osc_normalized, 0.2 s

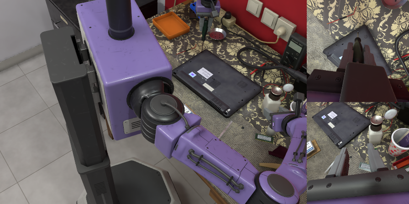R 511 -168 178, 20 79 -58, 97 -24 0, 42. L 499 343 158, -1 -1 -100, 93 -37 -1, 23. Base. Camera -107 -685 1096, 21 59 -78, 94 -34 -1

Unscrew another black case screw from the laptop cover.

[0.000, 0.000, 0.000, 0.000, 0.000, 0.000, 0.11, -0.020, -0.006, 0.003, -0.002, 0.000, 0.714, 0.99, 0.000, 0.000, 0.000]
